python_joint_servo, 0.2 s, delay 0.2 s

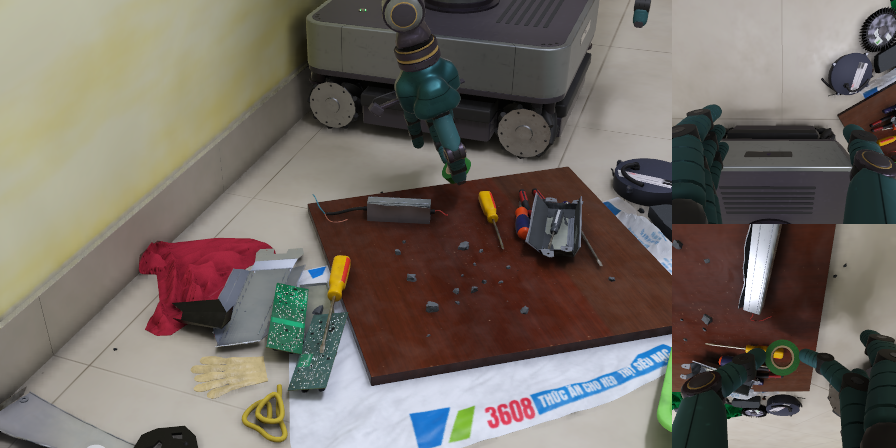R joints 92 99 7 66 65 10 77, 149 -547 120, 26 15 -95, -54 84 -2, 56, tips 0 -46 232, 37 135 227, 0 38 234, -37 135 227. L joints -8 96 0 96 67 -22 33, 449 -46 338, 0 0 -100, 0 -100 0, 202, tips 0 120 232, 37 -117 234, 0 -117 234, -37 -117 234. Torso joints 23. Camera 573 -2116 963, -34 78 -52, 92 39 -3
right.servo_j([1.606, 1.727, 0.116, 1.159, 1.135, 0.179, 1.340])
right.gripper.move(0.056)
right.move_thumb(0.000, -0.046, 0.232)
right.move_index(0.037, 0.135, 0.227)
right.move_middle(0.000, 0.038, 0.234)
right.move_ring(-0.037, 0.135, 0.227)
left.servo_j([-0.141, 1.670, 0.008, 1.679, 1.169, -0.386, 0.578])
left.gripper.move(0.202)
left.move_thumb(0.000, 0.120, 0.232)
left.move_index(0.037, -0.117, 0.234)
left.move_middle(0.000, -0.117, 0.234)
left.move_ring(-0.037, -0.117, 0.234)
torso.move(0.023)

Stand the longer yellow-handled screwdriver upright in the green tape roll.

right.servo_j([1.652, 1.823, 0.095, 1.033, 1.154, 0.357, 1.437])
right.gripper.move(0.041)
right.move_thumb(0.000, -0.043, 0.231)
right.move_middle(0.000, 0.032, 0.233)
left.servo_j([-0.142, 1.670, 0.007, 1.678, 1.171, -0.384, 0.576])
